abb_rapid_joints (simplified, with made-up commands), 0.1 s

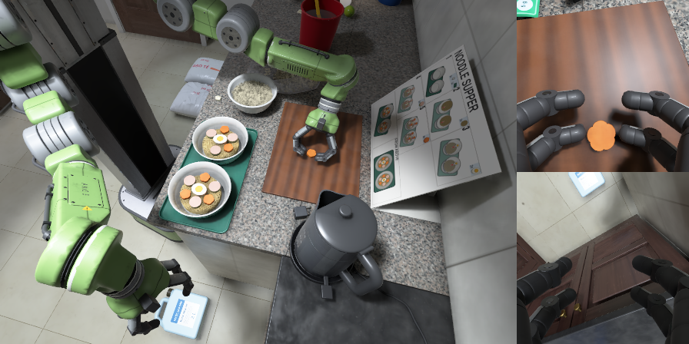R joints 28 -1 79 36 135 131 32, 534 -424 914, 16 -5 -99, 28 96 0, 59, tips 18 -38 147, 18 37 147, -18 37 147, -18 -37 147. L joints 5 36 34 18 71 -109 31, 655 95 825, 1 -59 -81, -100 -3 0, 32, tips 18 24 131, 18 -24 130, -18 -24 130, -18 24 130. Torso joints 658. Base. Camera 714 -385 1488, -23 46 -86, 89 45 1
T_ROB_R: MoveAbsJ [27.6,-1.3,78.9,36.1,134.6,130.7,31.6], v10, fine, tool0;
T_ROB_R: g_MoveTo 59.0;
T_ROB_R: Set_thumb [18.4,-37.8,146.8];
T_ROB_R: Set_index [18.4,37.2,146.8];
T_ROB_R: Set_middle [-18.4,37.2,146.8];
T_ROB_R: Set_ring [-18.4,-37.2,146.8];
T_ROB_L: MoveAbsJ [4.6,35.7,33.5,17.9,70.9,-108.7,30.8], v10, fine, tool0;
T_ROB_L: g_MoveTo 31.7;
T_ROB_L: Set_thumb [18.5,23.7,130.5];
T_ROB_L: Set_index [18.4,-24.0,130.5];
T_ROB_L: Set_middle [-18.4,-23.8,130.3];
T_ROB_L: Set_ring [-18.4,23.8,130.3];
Set_torso [657.7];
Set_base [0.0,0.0,0.0];

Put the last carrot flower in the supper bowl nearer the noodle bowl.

T_ROB_R: g_MoveTo 59.7;
T_ROB_R: Set_thumb [18.4,-37.6,146.8];
T_ROB_R: Set_index [18.4,37.5,146.8];
T_ROB_R: Set_middle [-18.4,37.5,146.8];
T_ROB_R: Set_ring [-18.4,-37.6,146.8];
T_ROB_L: MoveAbsJ [4.5,36.3,31.8,18.0,70.1,-107.3,29.5], v80, fine, tool0;
T_ROB_L: g_MoveTo 26.2;
T_ROB_L: Set_thumb [18.5,22.3,130.0];
T_ROB_L: Set_index [18.4,-19.9,130.4];
T_ROB_L: Set_middle [-18.4,-21.0,129.7];
T_ROB_L: Set_ring [-18.4,19.7,130.3];
Set_base [0.1,0.0,0.0];
